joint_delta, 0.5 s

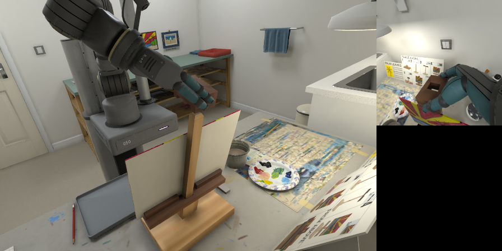R joints 15 27 -5 71 -131 -73 173, 565 -4 432, -18 74 -65, 96 -2 -28, 67, tips 13 0 105, 18 81 107, 3 77 105. Torso joints 585. Base. Camera 868 -223 551, -75 49 -45, 59 80 -10

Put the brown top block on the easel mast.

R482503479512518512487485t500510501i500497501m500494500 B500500500
